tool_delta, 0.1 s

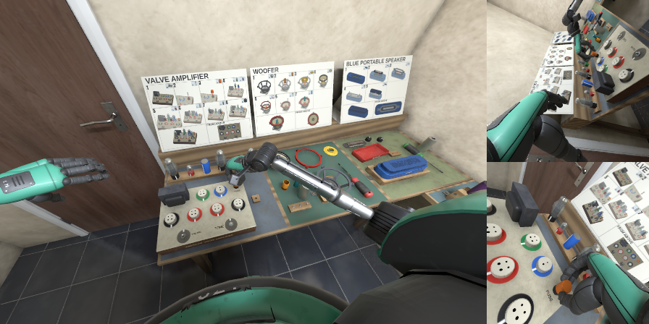R -25 507 371, 1 100 0, -73 0 69, 17, tips 15 31 124, 25 62 126, 7 64 125, -10 42 56, -22 41 51. L -426 364 246, -6 85 52, -83 25 -50, 96, tips 15 12 123, 21 -106 124, 4 -106 125, -13 -107 122, -28 -104 102. Base. Head -14 46. Camera 604, 1 73 68, 100 -1 0

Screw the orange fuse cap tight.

R499499500499499519485t501510498i499493498m500494497r500501499l500500500 L500499500 B500500500 E500499
